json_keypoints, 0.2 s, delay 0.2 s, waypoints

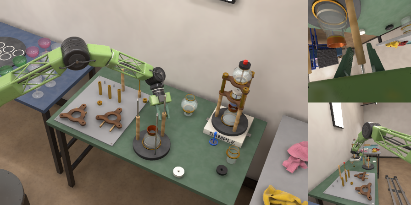R 1002 -466 156, -21 -76 -61, 96 -27 0, 38. Base. Camera 195 -1518 1556, 41 59 -69, 84 -54 4
{"arm": {"points": [1027.4, -374.6, 229.7, 974.1, -458.4, 156.4, 1029.9, -473.9, 156.4]}, "base": [0.0, 0.0, 0.000]}

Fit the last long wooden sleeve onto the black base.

{"arm": {"points": [1027.8, -374.9, 273.1, 974.2, -457.7, 199.0, 1029.8, -473.7, 199.2]}, "base": [-0.1, 0.1, -0.001]}
